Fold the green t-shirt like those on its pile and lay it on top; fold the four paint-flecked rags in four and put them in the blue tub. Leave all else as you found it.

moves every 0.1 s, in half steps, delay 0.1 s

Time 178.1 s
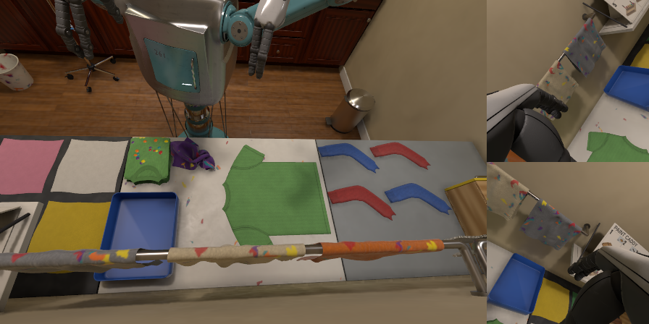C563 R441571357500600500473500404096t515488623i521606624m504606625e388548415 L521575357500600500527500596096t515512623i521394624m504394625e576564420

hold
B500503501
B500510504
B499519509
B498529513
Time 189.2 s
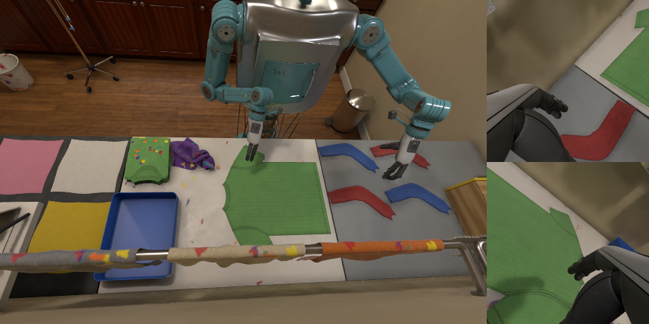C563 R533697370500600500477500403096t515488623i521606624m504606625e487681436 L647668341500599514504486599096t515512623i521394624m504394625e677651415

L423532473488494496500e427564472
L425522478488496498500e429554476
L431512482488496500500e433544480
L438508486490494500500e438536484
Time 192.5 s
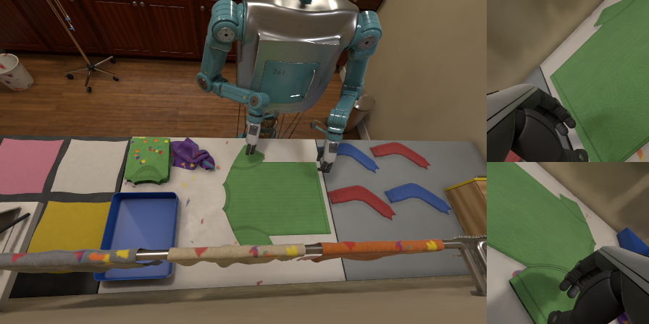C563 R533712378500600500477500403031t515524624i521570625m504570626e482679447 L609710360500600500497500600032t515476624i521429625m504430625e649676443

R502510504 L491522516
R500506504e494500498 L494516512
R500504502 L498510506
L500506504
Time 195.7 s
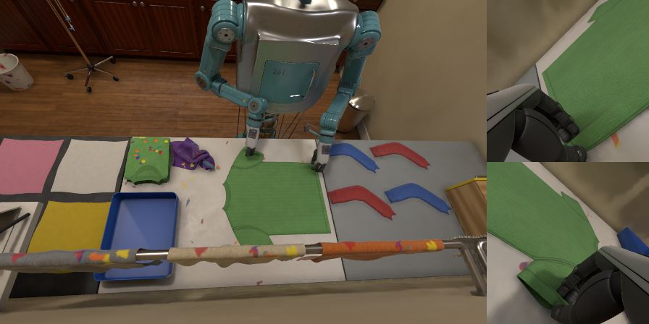C563 R532720377499600495477495403008t515533624i521557626m504557625e480678448 L607720362499600495497505600014t515471625i521443626m504442625e647676450

Rt500505500i500494500m500495500 Lt500492499i500506500m500505500
Rt500505500i500494499m500495500 Lt500491499i500506499m500505500
Rt500506500i500494498m500495500 Lt500491499i500506499m500505500
Rt500507500m500495500 Li500505498m500505500
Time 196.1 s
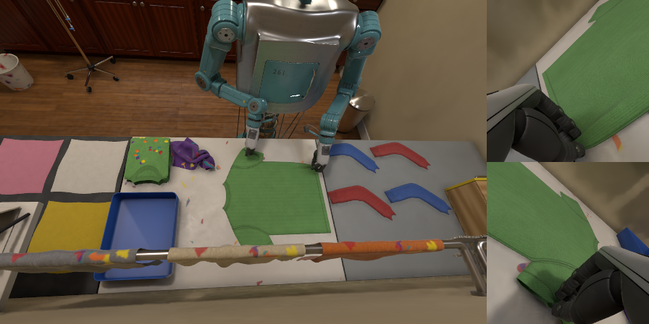C563 R532720377499600495477495403001t515536625i521551626m504552626e480678448 L607720361499600494497506600004t515466625i521448626m504447625e647677449

R500506498500500500500t500509497i499495498m500498498 Lt500492499i500504499m500505500
Rt502523491i498486494m500493496 L502508500t501490497i499506498m500502499
Rt504535483i497478489m501489493 Lt502476491i498514494m500506496
Rt505538481i497475488m501488494 Lt504464483i497523488m501511493
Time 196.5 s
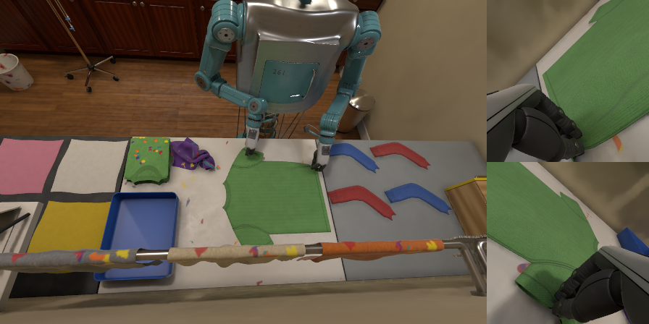C563 R532720377499600495477495403000t514538625i521550625m504549625e480678448 L607720361499600494497506600000t515465626i521450626m504450626e647677449

Lt505461481i496525487m501512493
hold
hold
R498506500
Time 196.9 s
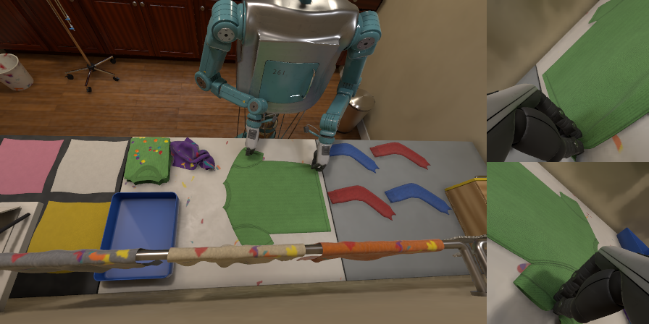C563 R532720377499600495477495403000t514539625i521548625m505549625e480678448 L607720361499600494497506600000t515464625i522450625m504451625e647677449

hold
R498504498 L500506500
R500490496502496500500 L500498498504500500500
R500472492504494500500 L500490496508500500500
R500462486506492498500 L500486494510500500500
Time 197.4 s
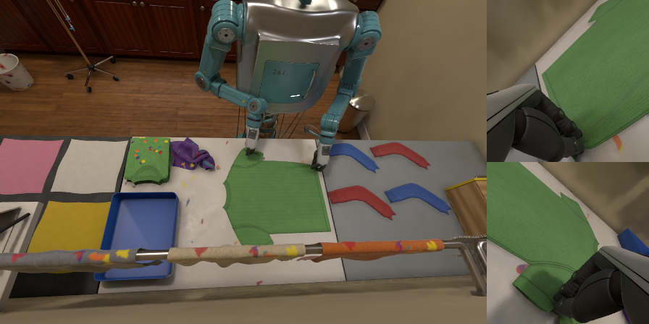C563 R532717376499600496480496402000t514539625i521548625m505549625e479679447 L607719361499600497497503600000t515464625i522450625m504451625e647677448

R501462484506492498500e499502470 L500486494510500500500
R501466482506492500500e499502468 L500486494508500500500
R501468480506494500500e503504468 L500486492508500500500t505461481m501512494
R501468478506494498500 L502488490510500500500
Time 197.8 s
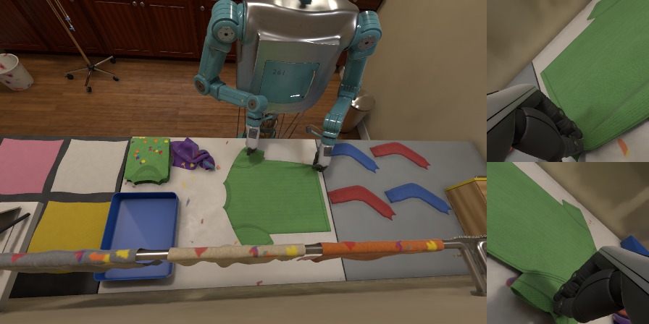C563 R532710372500600500485500401000t514539625i521548625m505549625e480679441 L607716360499600503497497600000t515463625i522451625m504452625e647677443

R501468476506494498500m500488493 L502490490510500498500
R501470472506492498500 L500490490510500498500t505461480
R501472472506492500500t506537481 L500490490508500500500
R501474470506494500500t506537481 L500490488508500500500
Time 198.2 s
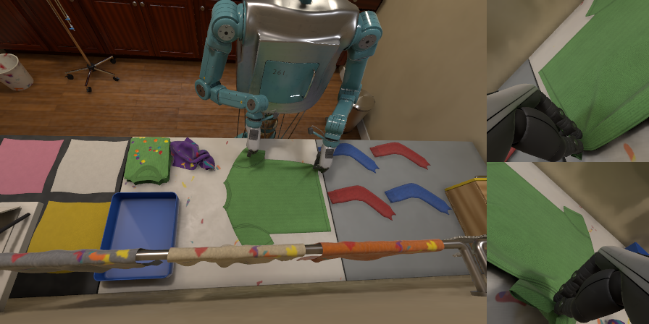C563 R532704368501600504490504401000t513540625i521547625m503549625e481680435 L608714358500600510497490599000t515463625i522450625m503453624e646678439

R503476468506494500500i497478488 L500492488510500500500
R501478466506492500500 L500492486510500500500
R501480464506492500500 L500492486510500500500
R501482464506494498500 L500492488510500500500
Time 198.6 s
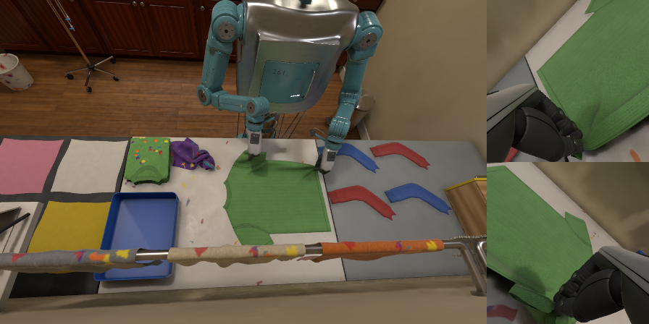C563 R533699361500600509495509401000t513540625i521547625m503549625e484680426 L608712356499599516497484599000t515463625i522450625m503453624e645678433

R501484462506494498500 L500494486508500500500
R501486462506492500500 L500494486508500500500
R501488460506492500500 L500496486510500500500
R501492460506494500500 L501494484510500500500
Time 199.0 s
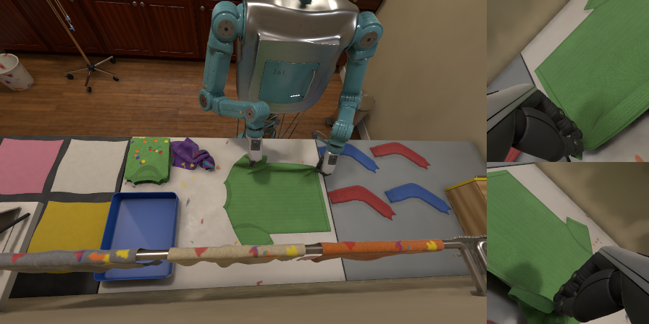C563 R533696354500599513500513401000t513540625i521547625m503549625e486679417 L608711353499597523497477597000t515463625i522450625m503453624e643678427

R499494462506494500500 L500496486508500500500
R501496476 L500498492
hold
R500500500
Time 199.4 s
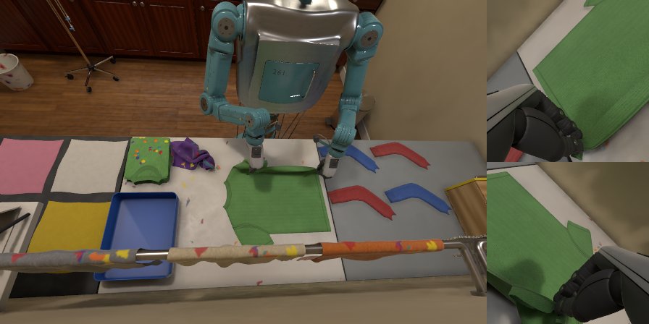C563 R533695347499599517503517401000t513540625i521547625m503549625e488677410 L608710351499596527497473596000t515463625i522450625m503453625e642677422

hold
hold
hold
R501500484502496500500 L502500494504500500500
R501502468504494500500 L502500488508500500500
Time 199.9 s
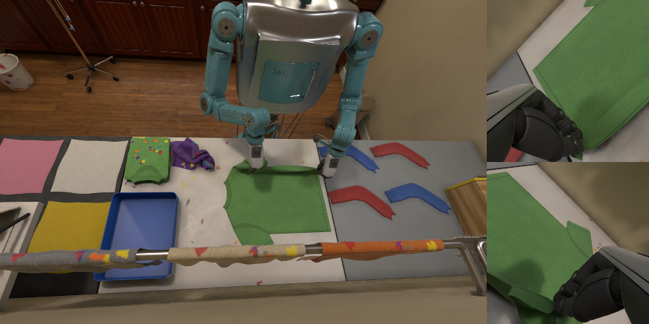C563 R533695347499599517504517402000t513540625i521547625m503549625e488677409 L608710351499596528497472596000t515463625i522450625m503453625e642677422

R501502458506492500500 L501500484510500500500
R501506460506492500500e501484462 L499500484510500500500
R501508462506494500500e491480460 L500502486510500500500
R501510462506494500500e487478460 L500502486508500500500
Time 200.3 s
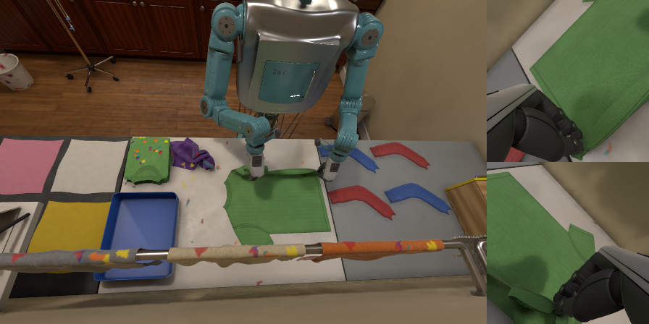C563 R533696339498598521509521403000t513541625i521547625m503549625e489675404 L608710348499594534497466594000t515463625i522450625m503453625e640676417

R501512462506492500500e493480464 L500504486508500500500
R501514464506492500500 L500504488508500500500
R501518466504494500500 L500506488510500500500
R501520468504494500500 L500506488510500500500
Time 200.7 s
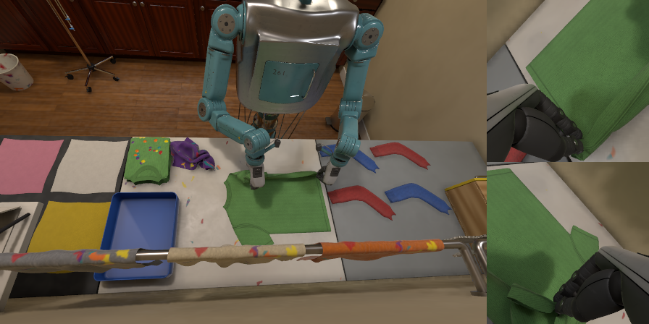C563 R534699331496597526514526404000t513541625i521547625m503550625e489670395 L608711345499591541497459591000t515463625i522450625m503453625e638675411

R501522468506492500500 L500508488508500500500
R503524470506492502500e501482474 L500508488508500500500
R503526472504492502500e493478472 L500508490508500500500
R501528474504494500500e497480476 L500508492510500500500
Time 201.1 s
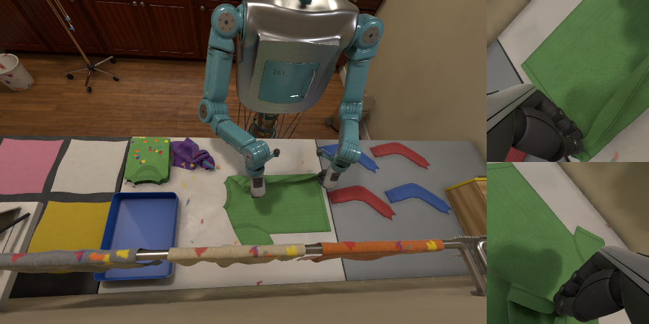C563 R534704325494595529519530406000t513541625i521547625m503550625e489666389 L608713343498589546497454589000t515463625i522450625m503453625e637673407

R501528478506494500500 L500510492510500500500
R501530480506492500500 L500512492508500500500
R501530482504492502500 L500512492508500500500
R501532484504494502500 L500512494508500500500
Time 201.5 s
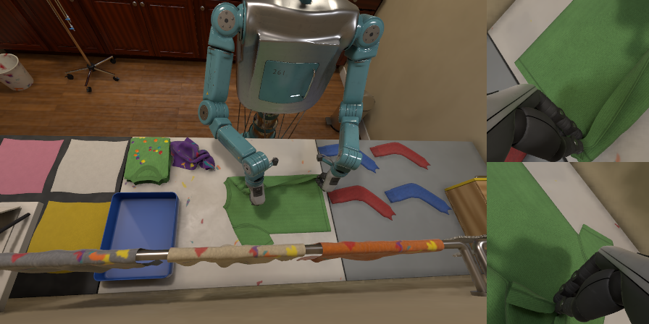C563 R534709321492594533523534409000t513541625i521547624m503550625e490664387 L608715342498586552497448586000t515463625i522450625m503453625e636672404

R500532488506494502500 L500510494508500500500
R502532490506492500500 L502510496508500500500
R500520494 L502508498
L500502498502500500500
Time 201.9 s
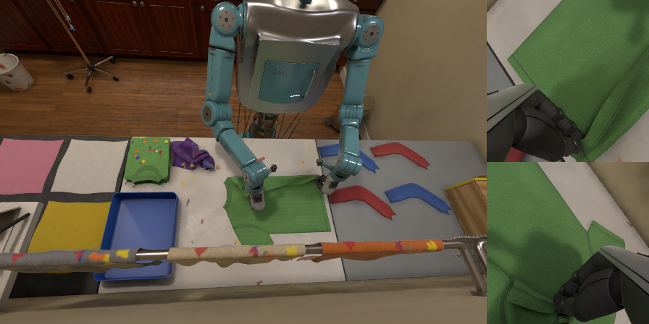C563 R534716318489593536527538411000t513541624i521547624m503550625e494662384 L608717341498582557497443582000t515463625i522450625m503453625e634671401

R500500500
L500500500
hold
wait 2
R500500498t507535482 L500500498498500500500t505462481
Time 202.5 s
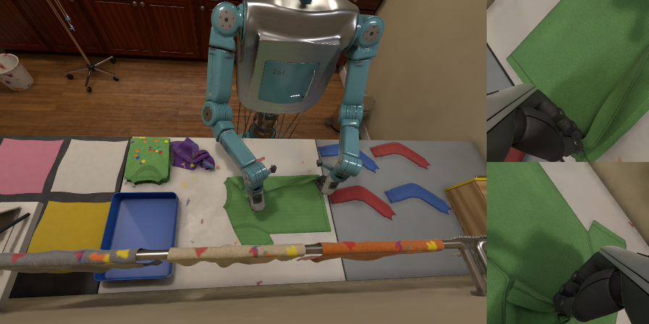C563 R534716318489593536527537411000t513541624i521547624m503550625e494662384 L608717341498582557498443582000t515463625i522450625m503453625e634670401

R500500494498500500500t505524488i499490495m502494496 L500500496496500500500t503472488i497515493m502503497
R502500494t503503497i500506500m501507499 L500500496494500500500t501494496i499497499m501490500
R502500494498500500500t502487500i500515501m501513500 L500498494494500500500t500510499i499485501m501483501
R502500494498500500500t501483500i497516500m501514500 L500498494494500500500t500513499i499482500m500485500
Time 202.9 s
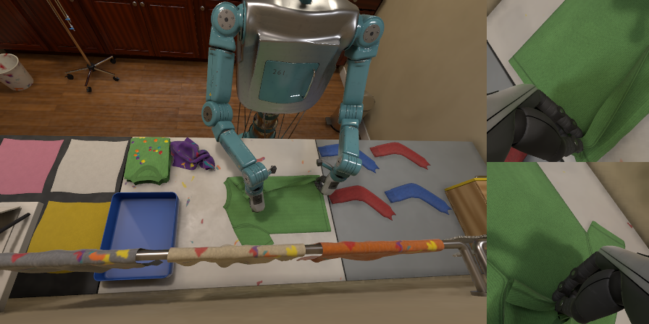C563 R535716317489593535527536411000t514541623i523553625m504556625e494662383 L608717340498584554498446584002t515462624i522446626m504445625e634671402

R502500494498500500500t502481501i497519500m500513501 L500500494494500500500t500515500i498483499m500485500
R502500496498500500500t500492500i499510500m500507500 L500500496494500500500t500507500i499493499m500493500
R502500494496500498500t500499500i500504500m500502500 L500500494494500500500t500501501i500499500
R502500490492500498500i501499500 L500500492488500500500m500501501
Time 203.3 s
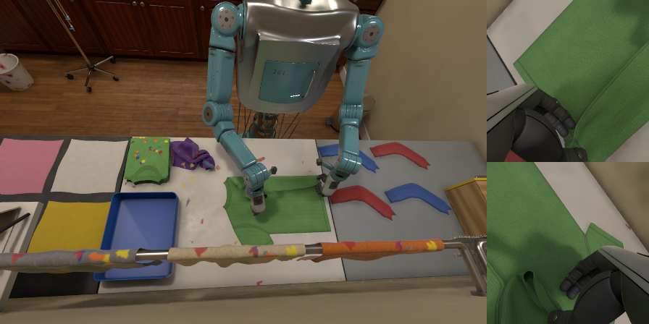C563 R535716316490594533528534410029t515525624i521569625m504568625e495662383 L608717339498586550497450586029t515475624i521431625m504432625e635671402

R502500488488500498500 L500500488484500499500m500501500
R504500486486500496500 L500500486482500499500i500501500
R504500486486500496500 L500500486480498499500
R503500484486500496500 L500502486480498499500
